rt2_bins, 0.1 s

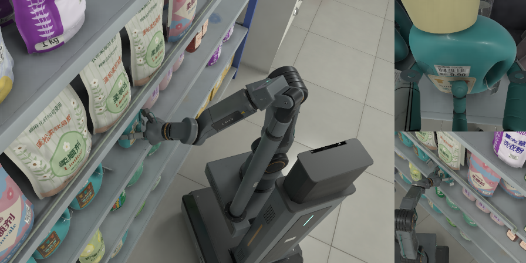R 237 494 63, 56 66 -50, 49 -75 -44, 92, tips 0 -63 152, 65 44 147, 18 -11 95. Camera -496 648 1122, 51 -29 -81, -34 -93 12

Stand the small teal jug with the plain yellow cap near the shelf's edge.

0 126 126 125 128 128 125 117 128 128 128 128 128 128 128 129 128
